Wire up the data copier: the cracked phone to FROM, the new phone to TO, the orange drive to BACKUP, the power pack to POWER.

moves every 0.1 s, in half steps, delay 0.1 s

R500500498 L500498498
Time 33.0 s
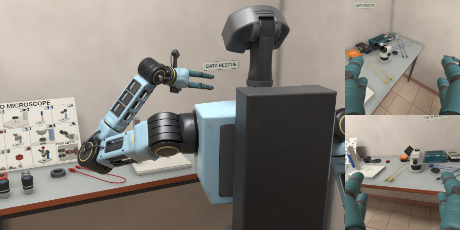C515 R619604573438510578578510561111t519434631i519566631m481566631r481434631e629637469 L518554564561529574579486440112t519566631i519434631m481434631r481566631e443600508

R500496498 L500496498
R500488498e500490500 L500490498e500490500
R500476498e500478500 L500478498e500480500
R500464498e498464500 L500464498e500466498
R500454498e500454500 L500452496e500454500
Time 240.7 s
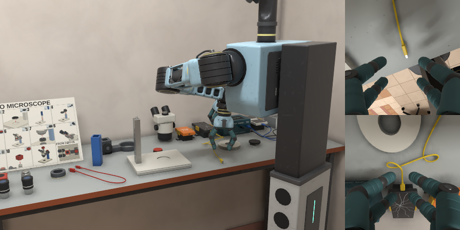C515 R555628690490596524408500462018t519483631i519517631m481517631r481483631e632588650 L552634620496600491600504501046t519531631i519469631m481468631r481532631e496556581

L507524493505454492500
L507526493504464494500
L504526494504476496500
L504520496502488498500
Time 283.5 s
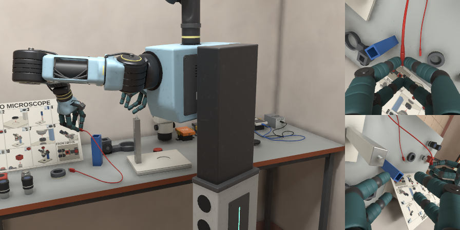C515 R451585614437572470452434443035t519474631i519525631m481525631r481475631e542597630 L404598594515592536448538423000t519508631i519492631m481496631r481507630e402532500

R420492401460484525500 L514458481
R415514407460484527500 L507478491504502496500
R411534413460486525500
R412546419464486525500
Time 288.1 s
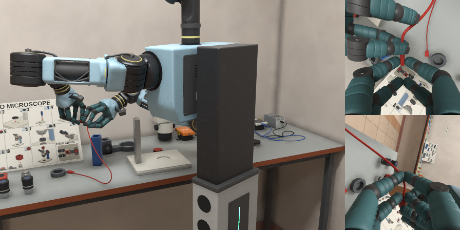C515 R418596584430540440477409465000t519497632i519508632m481509631r481493631e528600610 L405593592519590539448542426007t519512631i519488632m481493631r481510631e404532495

Lt500511500i500488499r500512500
Lt500507500i500492499
Lt500501500i500498500
hold
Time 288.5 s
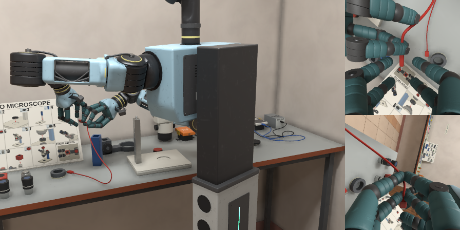C515 R418596584430540440477409465000t519497632i519508632m481509631r481493631e528600610 L405593592519590539448542426028t519522631i519478631m481479631r481522631e404532495

L502496498
L496486496
R506498500 L491476493
R522492506 L477486492496500502500
R539484509 L466510493490500503500
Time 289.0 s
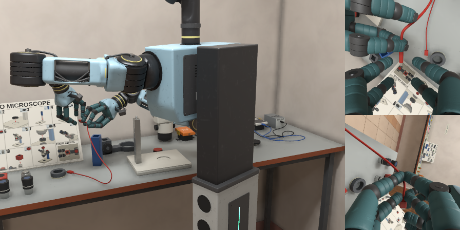C515 R420595585430540440477409465000t519497632i519508632m481509631r481493631e529600610 L403591590518591538448542426028t519522631i519478631m481478631r481522631e404532494

R563474517 L462546499484500505500
R579468520 L463576505477498506500
R588464525 L467594507473498508500
R592462526e561514511 L469602510473498508500
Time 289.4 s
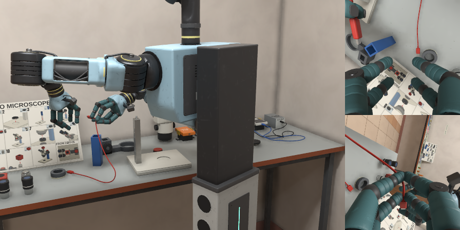C515 R432590588430540441477409465000t519497632i519508632m481509631r481493631e537603612 L396603591516595526447531421028t519522631i519478631m481478631r481522631e402533502

R594462526 L469604510473498510500
R592462524 L471606510473496510500
R579468520 L483606513471496510500e496526594
R561476515i500482491 L499606516471496508500e502528598
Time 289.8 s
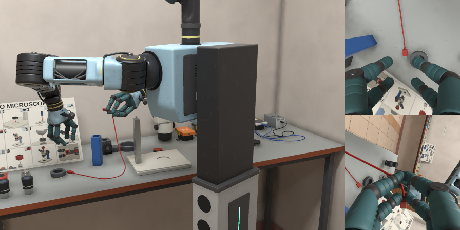C515 R444585592430540441477409465000t519497632i519508632m481509631r481493631e547604614 L392618592512598513447518417028t519522631i519478631m481478631r481522631e400536515

R537486509 L522604520471496508500e508528603
R520494504e510504501 L538598523473496508500
L543580520479496506500
L537556517
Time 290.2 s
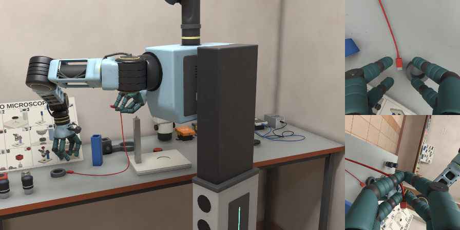C515 R449583593430540440477409465000t519497632i519508632m481509631r481493631e549605615 L396635595508600498449503414028t519522631i519478631m481478631r481522631e402541531

L525534508
hold
hold
hold
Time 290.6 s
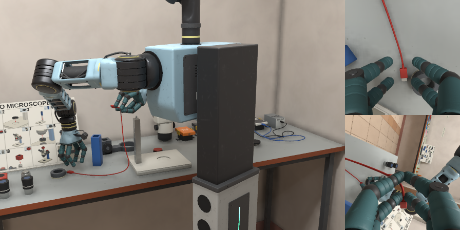C515 R449583593430540440477409465000t519497632i519508632m481509631r481493631e550604615 L399639596508600496449500414028t519522631i519478631m481478631r481522631e403543535

hold
hold
hold
hold
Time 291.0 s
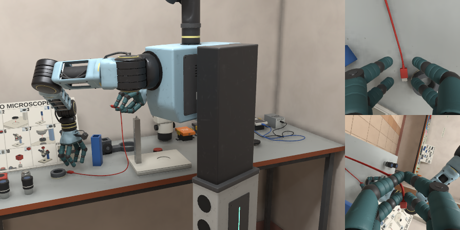C515 R449583593430540440477409465000t519497632i519508632m481509631r481493631e550604615 L399639597508600496449501414028t519522631i519478631m481478631r481522631e403543534

hold
hold
hold
hold
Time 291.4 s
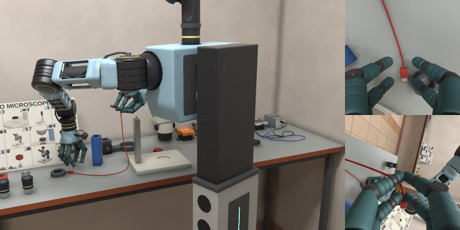C515 R449583593430540440477409465000t519497632i519508632m481509631r481493631e550604615 L399639597508600496449501414028t519522631i519478631m481478631r481522631e403543534

hold
hold
hold
hold
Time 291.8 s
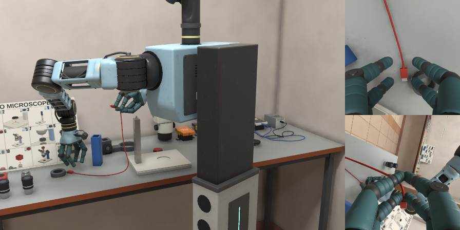C515 R449583593430540440477409465000t519497632i519508632m481509631r481493631e550604615 L399639596508600496449501414028t519522631i519478631m481478631r481522631e403543534

hold
hold
hold
hold
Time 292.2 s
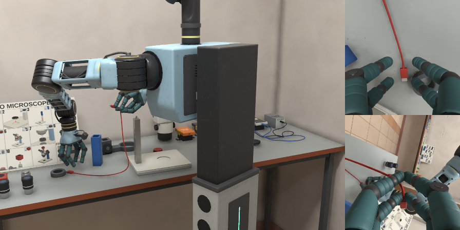C515 R449583593430540440477409465000t519497632i519508632m481509631r481493631e550604615 L399639596508600496449501414028t519522631i519478631m481478631r481522631e403543534

L502502500498494500500t500497500i500503500m500503500r500497500
L502506500498486500500t500496499i500507498m500507498r500494499
L502510502500476500500t500498500i500503500m500502500r500498500
L502512502500468502500t500494499i500509498m500508498r500492498
